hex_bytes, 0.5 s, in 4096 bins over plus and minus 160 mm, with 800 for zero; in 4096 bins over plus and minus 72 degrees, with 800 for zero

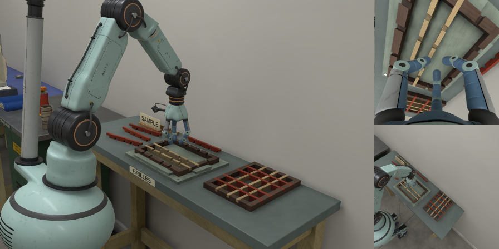R -31 554 1438, -1 100 0, 77 1 64, 28, tips 0 -22 146, 18 11 146, -19 11 146. Base. Camera 633, 1 32 95, 100 -3 0

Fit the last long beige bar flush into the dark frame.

CAEB087E17C8804801CD9800800800800800800800800800800800800
